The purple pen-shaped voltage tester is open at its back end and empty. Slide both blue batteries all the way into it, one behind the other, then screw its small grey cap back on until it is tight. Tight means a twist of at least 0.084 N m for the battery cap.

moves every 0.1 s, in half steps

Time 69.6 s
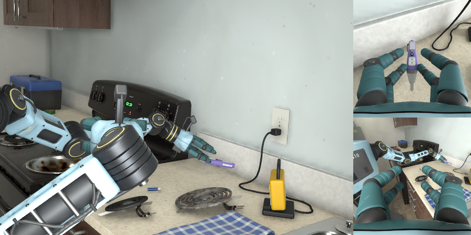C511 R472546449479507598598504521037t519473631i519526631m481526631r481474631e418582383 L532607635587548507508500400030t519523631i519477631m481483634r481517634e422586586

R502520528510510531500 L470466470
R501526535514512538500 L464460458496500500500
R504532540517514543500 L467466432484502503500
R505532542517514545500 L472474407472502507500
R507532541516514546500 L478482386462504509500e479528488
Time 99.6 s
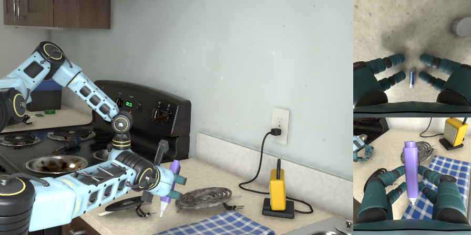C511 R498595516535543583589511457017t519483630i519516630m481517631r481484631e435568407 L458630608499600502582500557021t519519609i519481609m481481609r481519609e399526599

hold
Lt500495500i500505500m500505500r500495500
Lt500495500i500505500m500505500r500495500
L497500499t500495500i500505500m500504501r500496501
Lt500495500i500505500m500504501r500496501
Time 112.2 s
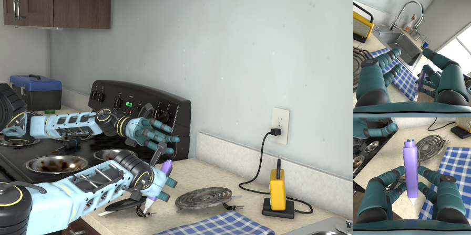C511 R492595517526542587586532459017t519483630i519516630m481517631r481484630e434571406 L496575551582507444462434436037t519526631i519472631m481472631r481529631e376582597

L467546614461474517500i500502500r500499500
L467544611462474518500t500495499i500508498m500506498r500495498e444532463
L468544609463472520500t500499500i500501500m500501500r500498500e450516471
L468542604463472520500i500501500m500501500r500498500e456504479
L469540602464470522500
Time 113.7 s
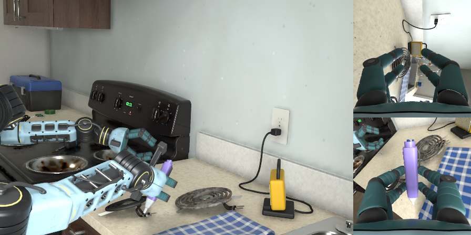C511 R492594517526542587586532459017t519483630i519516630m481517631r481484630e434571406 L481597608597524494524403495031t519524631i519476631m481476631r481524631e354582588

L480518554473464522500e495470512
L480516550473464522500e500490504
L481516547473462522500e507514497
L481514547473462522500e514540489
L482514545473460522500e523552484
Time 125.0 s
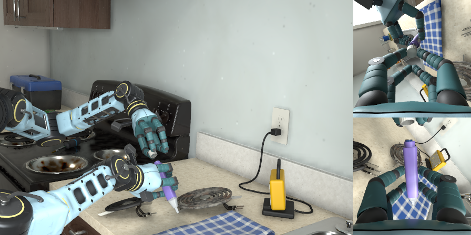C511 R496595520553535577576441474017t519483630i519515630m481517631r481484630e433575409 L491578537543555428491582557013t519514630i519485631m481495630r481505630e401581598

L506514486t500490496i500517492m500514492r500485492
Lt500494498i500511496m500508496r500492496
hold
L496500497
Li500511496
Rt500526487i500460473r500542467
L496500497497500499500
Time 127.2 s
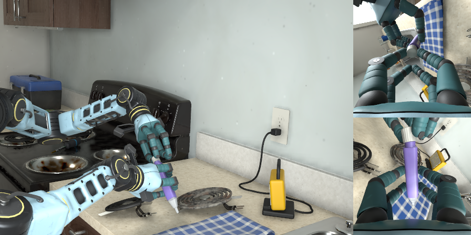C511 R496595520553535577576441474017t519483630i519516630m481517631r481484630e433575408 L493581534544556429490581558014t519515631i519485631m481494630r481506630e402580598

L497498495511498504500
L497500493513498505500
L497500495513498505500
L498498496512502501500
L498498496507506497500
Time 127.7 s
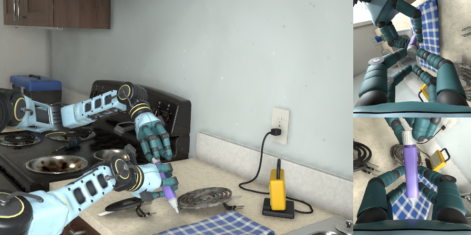C511 R496595520553535577576441474017t519483630i519516630m481517631r481484630e433575408 L493581534542563435487576564014t519515631i519484631m481494630r481506630e404574600

L498496496505508493500
L497498495508506494500
L497498495513502500500
L497498495514500502500
L496500497511498504500
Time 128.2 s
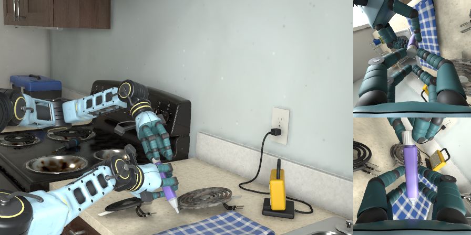C511 R496595520553535577576441474017t519483630i519516630m481517631r481484630e433575408 L493581533541566438491571570014t519515631i519484631m481494630r481506630e406569601

L496500497
hold
Li500512495m500510495r500490495
Lt500491497i500514494m500512494r500488494
L496498497501502497500t500489496i500518492m500515492r500485492
L497498495506512490500t500488495i500520491m500517491r500483491
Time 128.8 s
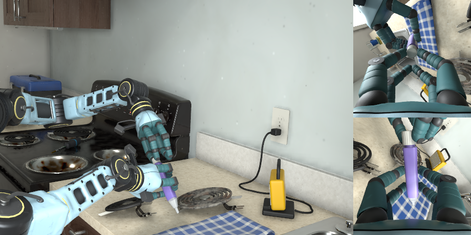C511 R496595520553535577576441474017t519483630i519516630m481517631r481484630e433575408 L493581533541568439490570571013t519514631i519485631m481494630r481505630e406567601

L497496493515524480500t500486494i500522490m500519490r500481489
L497492490525540464500i500523489m500520489r500480489
L496490487534554450500
L493490486539564443500m500519489
L492490484542568440500
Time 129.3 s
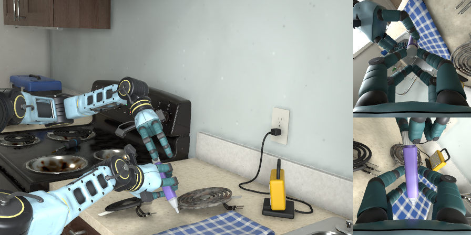C511 R496595520553535577576440474017t519483630i519516630m481517631r481484630e433575408 L493580532541568439520558579013t519514630i519485631m481495630r481505630e407567601

L489492483543568437500
L488494484543568437500
L486496485543570437500
L484496486544570439500
L483498488544570439500
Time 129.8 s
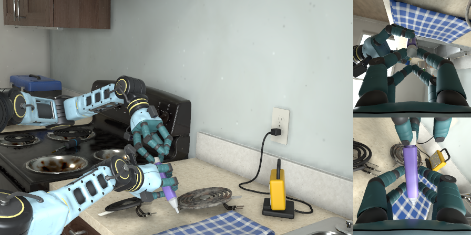C511 R496595520553535577576440475017t519483630i519515630m481517631r481485630e433576408 L491579529541568439573515567012t519514630i519485631m481495630r481505630e408568600

L481500489544570439500
L481502489541570438500
L480504492541570438500
L481506494541570438500
L482508495543568437500
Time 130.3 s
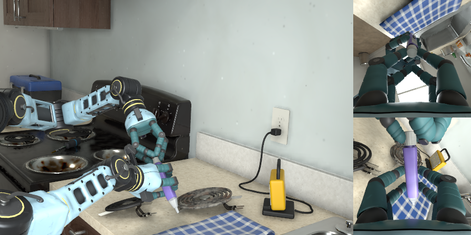C511 R496595520553535577576440475017t519483630i519515630m481517631r481485630e433575408 L488579528541568439590460517012t519514630i519485631m481495630r481505630e407573600

L483508497544568439500
L484510499544570439500
L485510501544570439500
L486512503543570437500
L487512504543570437500
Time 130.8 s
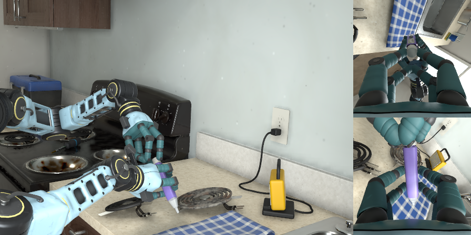C511 R496595520553535577576440474017t519483630i519516630m481517631r481485630e433575408 L485581528541568439560430462012t519514631i519485630m481495630r481505630e405577599

L490512507543570437500
L491512509544570439500
L494512510542570440500
L496512511544570439500
L498512510543570437500
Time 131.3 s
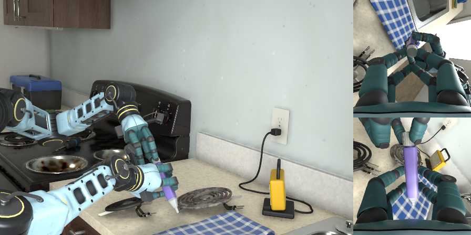C511 R496595520553535577576441474017t519483630i519516630m481517631r481485630e433575409 L484584530541568439501433426012t519514631i519485630m481495630r481505630e402581597

L501510511543570437500
L503508510543570437500
L505506511544570439500
L507506510544570439500
L508504512544570439500
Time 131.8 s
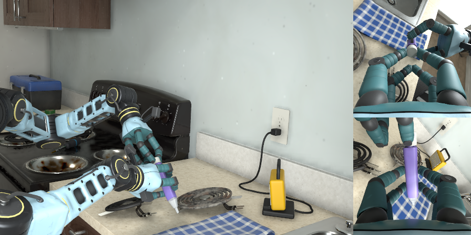C511 R496595520553535577576441474017t519483630i519516630m481517631r481484630e433575408 L485586533541568439441469425012t519514630i519485630m481495630r481505630e402583597

L509502509543570437500
L511500508543570437500
L512498505543570437500
L513498505544570439500
L512496503542568440500
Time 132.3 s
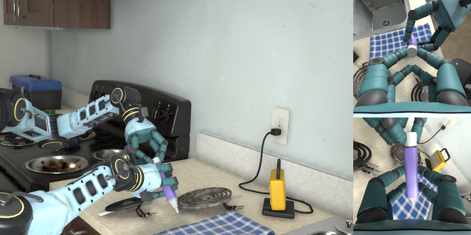C511 R496595520553535577576441474017t519483630i519516630m481517631r481484630e433576408 L488586535541568439410520461012t519514630i519485630m481495630r481505630e403582597

L512494501538560446500
L509494500532550456500
L504496500521534470500
hold
hold
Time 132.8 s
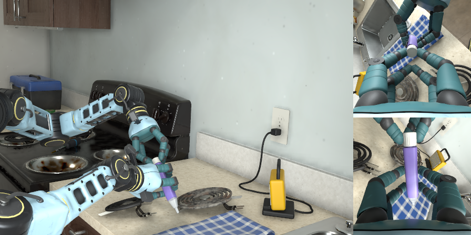C511 R496595520553535577576441474017t519483630i519516630m481517631r481485630e433576408 L490585535541568439413550497012t519514630i519485630m481495630r481505630e404581597

Lt500491497i500516494m500513494r500487493
Lt500494498i500510496m500508496r500492496
hold
Lt500497499i500505498m500504498r500496498
Lt500499500i500501500m500501500r500499500
Lt500502500i500499500m500498500r500502500
Lt500504500i500497500m500496500r500504500
Lt500509500i500492500m500487500r500513500
Lt500509500i500491500m500487500r500513500
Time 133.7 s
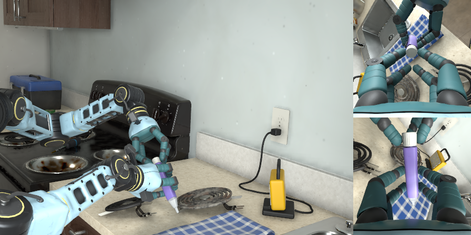C511 R496595520553535577576441474017t519483630i519516630m481517631r481484630e433575409 L490585535541568439414551498022t519519631i519481631m481489630r481511631e404581597

Lt500503500i500495500r500511500
Li500501500m500494500r500506500
hold
hold
L496498497496492506500
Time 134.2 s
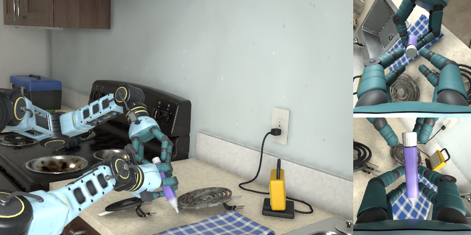C511 R496595520553535577576441474017t519483630i519516630m481517631r481484630e433575409 L490585535541568439414550498028t519522631i519478631m481478631r481522631e404581597

L492500497489480519500
L487502495477460536500
L482504495464440553500
L480504492455424567500
L479502488449416574500
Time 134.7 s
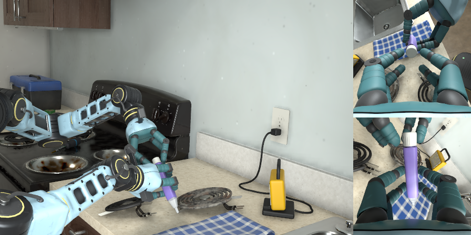C511 R496595520553535577576441474017t519483630i519516630m481517631r481484630e433575408 L488586535541568440410518460027t519522631i519478631m481478631r481522631e403582597

L480498485446412577500
L481496485446412577500
L483494484446412577500
L484492481446412577500
L486488480445412578500
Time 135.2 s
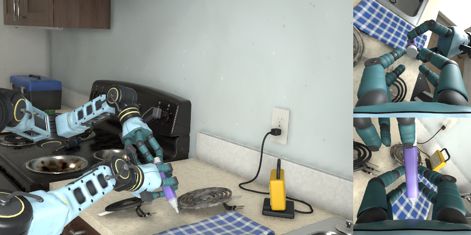C511 R496595520553535577576441474017t519483630i519516630m481517631r481484630e433575409 L485586532541568440457456421027t519522631i519478631m481478631r481522631e402582597

L490486480445412578500
L496484482445412578500
L498484483446412577500
L501482484446412577500
L505482487446412577500
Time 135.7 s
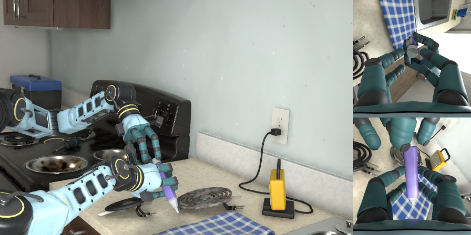C511 R496595520553535577576441474017t519483630i519516630m481517631r481484630e433575409 L485583528541568439535427442027t519522631i519478631m481478631r481522631e403579598

L508482489445412578500
L512484492445412578500
L513484494446412577500
L516486497447412579500
L516488501447410579500
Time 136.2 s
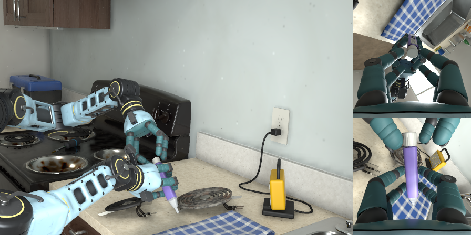C511 R496595520553535577576441474017t519483630i519516630m481517631r481484630e433575409 L488580527541568439588453506027t519522631i519478631m481478631r481522631e406573599

L517490503446410577500e512476503
L517492507446410577500
L515496508445412578500
L515498513445412578500
L513502514446412577500
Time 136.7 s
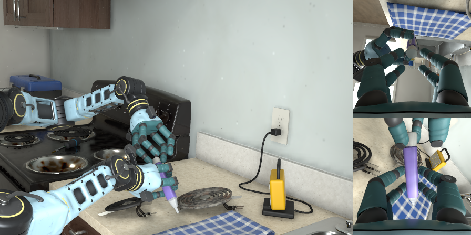C511 R496595520553535577576441474017t519483630i519516630m481517631r481484630e433575409 L492579529541568439574515566027t519522631i519478631m481478631r481522631e408569600

L509504514450418571500
L506506513457428563500
L502504508467446547500
L500502504480468528500
hold
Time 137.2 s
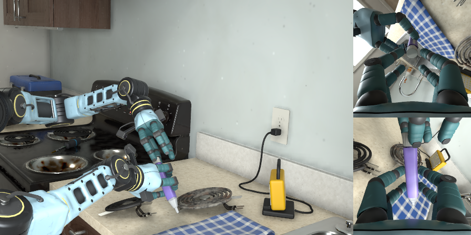C511 R496595520553535577576441474017t519483630i519516630m481517631r481484630e433575409 L493580531541568439531552579027t519522631i519478631m481478631r481522631e408567601

hold
hold
hold
L493496499504500503500
L491494500507500505500t500496499i500507498m500506498r500494498
Lt500498500i500502500m500502500r500498500
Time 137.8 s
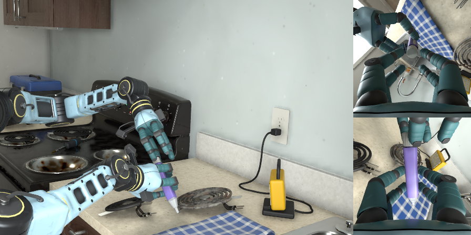C511 R496595520553535577576441474017t519483630i519516630m481517631r481484630e433575409 L493580531541568440529553580027t519522631i519478631m481478631r481522631e408566601

Lt500495499i500508498m500507498r500492498
Lt500501501i500499501m500498501r500502501
Li500498501m500498501r500502501
hold
Lm500499501
Lt500495500i500505500m500504500r500496500
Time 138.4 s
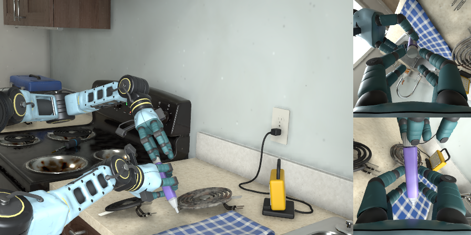C511 R496595520553535577576441474017t519483630i519516630m481517631r481484630e433575409 L493580532540571441528552581023t519520631i519481631m481480631r481520631e408564601

hold
Lt500494500m500505500r500495500
Lt500499500i500501500m500504500r500496500
Lm500504500r500496500
Lm500504500r500495500
Lm500504500
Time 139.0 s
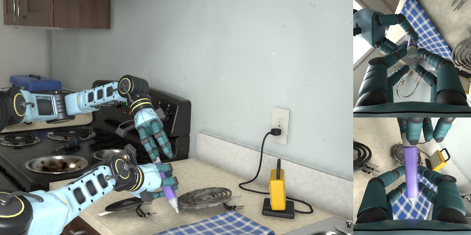C511 R496595520553535577576441474017t519483630i519516630m481517631r481484630e433575408 L493580532540571441528552581017t519517632i519483632m481488631r481512631e408564601

Lm500504500r500496500
Lm500504500r500495500
Lm500504500
Lm500504500r500495500
Lm500504500
Lt500491496i500512495m500510495r500490495
Lt500484493i500523489m500520488r500480488
Lt500479490i500531483m500527482r500473481
Li500530484r500474482
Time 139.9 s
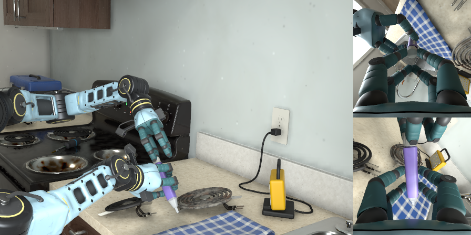C511 R496595520553535577576441474017t519483630i519516630m481517631r481484630e433575409 L493580532540571441528552581012t519514630i519486631m481495630r481504630e408564601

hold
Lt500486494i500521490m500518489r500482489
Lt500492497i500513494m500511494r500489494
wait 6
L495496498506512490500
L493494495515524480500
L491492491525542465500
L489492487535558452500
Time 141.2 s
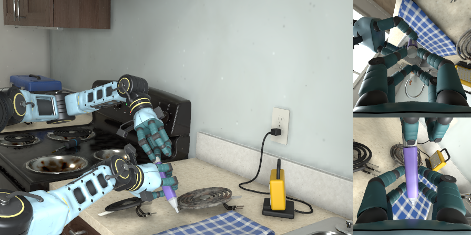C511 R496595520553535577576441474017t519483630i519516630m481517631r481484630e433575409 L492579531540571442545540580014t519515630i519485631m481494630r481505630e408564601

L487494486540568445500t500490497i500516494m500513494r500487493
L485494487542572440500t500488496i500519492m500516492r500484491
L483496488542574440500t499486494i500522490m500519489r500481489
L481498489542574440500t499484493i500524488m500521487r500479487
L482498491542574440500t499482492i500527486m500524485r500476485
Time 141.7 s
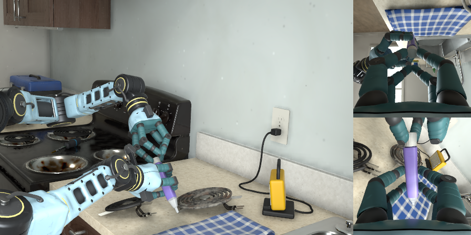C511 R496595520553535577576441474017t519483630i519516630m481517631r481484630e433575408 L490579529540571442586493550013t518515631i519486631m481494630r481505630e408566601

L480500492542574440500t500481491i500529484m500525483r500474483
L481502494542574440500
L480504496543572441500
L481506498543572441500m500525484
L482506500542572440500
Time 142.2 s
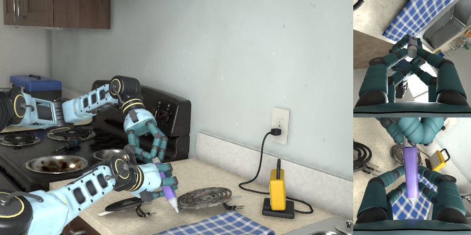C511 R496595520553535577576441474017t519483630i519515630m481517631r481484630e433575408 L487580528540571442586448496012t519514630i519486631m481495630r481505630e407571600

L482508500542574440500
L484508503542574440500
L485510505542574440500
L486510507542574440500
L488510508544574439500
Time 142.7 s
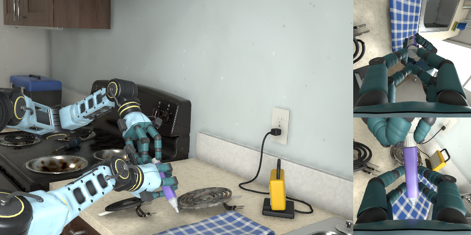C511 R496595520553535577576440475017t519483630i519515630m481517631r481484630e433575408 L485582529540570441542429444012t519514630i519486631m481495630r481505630e405576599

L491510509544572439500
L494510510544572439500
Rt499526488i501461474m501457467r501542467 L496508511542574440500
L497508512542574440500
L500508513542574440500
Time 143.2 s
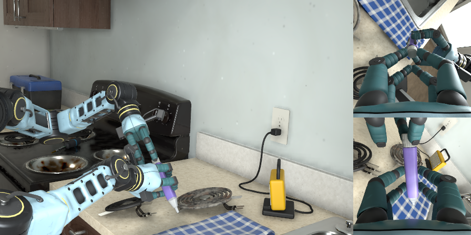C511 R496595520553535577576440475017t518483630i519515630m481517631r481485630e433575408 L484584531540570441478445419012t519514630i519486631m481495630r481505630e403579598

L502506513542574440500
L503504512544572439500
L505502511544572439500
L507500510542572440500
L507500510536564447500
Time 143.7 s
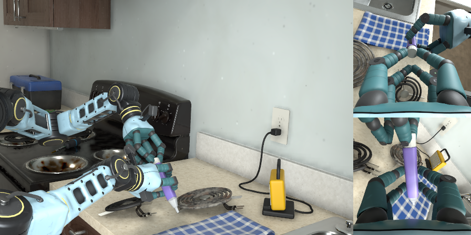C511 R496595520553535577576440475017t518483630i519515630m481517631r481485630e433575408 L486586534540571442425488435012t519514630i519486631m481495630r481505630e403581597

L508498507532556456500
L505498506526544463500
L504496503523538469500
L504496503520534472500
L503496501518532473500
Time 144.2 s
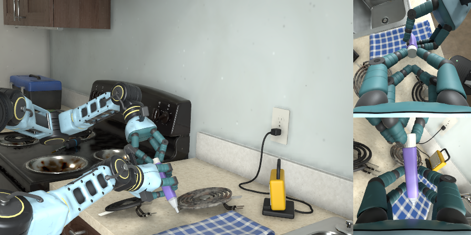C511 R496595520553535577576440474017t518483630i519515630m481517631r481484630e433575409 L488586535540571442410518460012t519514630i519486631m481495630r481505630e404580597

L503494501518532473500
L503494501516532474500
L503494501516532474500
L503496501517532476500
L503494501518532473500
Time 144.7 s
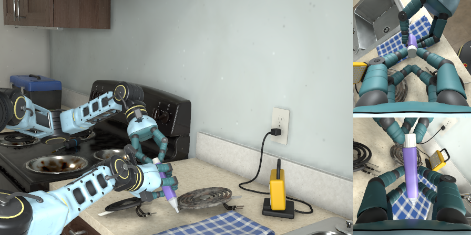C511 R496595520553535577576440474017t518482631i519515630m481517630r481484630e433576409 L489585535540571441409537483012t519514630i519486631m481495630r481505630e405579598

L503494501517530476500
L502494499513522480500
hold
hold
Rt501527487m500458468
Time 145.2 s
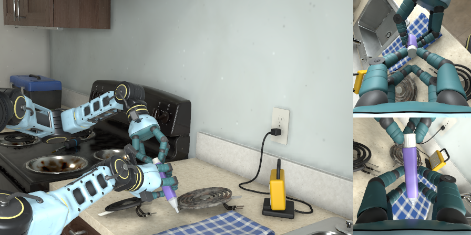C511 R496595520553534577576440474017t518482631i519515630m481516630r481484630e432576409 L490585535540571442412547496012t520514630i519486631m481495630r481505630e405579598

hold
hold
Lt499490496i501516493m500513493r500486492
Lt500501500i500501500m500501500r500501500
Lt500502500i500498500m500498500r500502500
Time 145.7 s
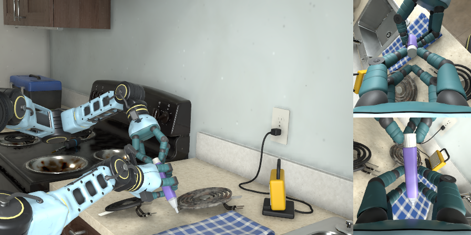C511 R496595520553534577576440474017t519482631i519515630m481516630r481484630e432576409 L490585535540571442412547496015t520515630i519484631m481494630r481506630e406578598

Lt500504500i500496500m500496500r500504500
Lt500509500i500491499m500486500r500514500
Lt499509500i500490499m500486500r500515500
Lt499504501i500495500m500488501
Li500499501
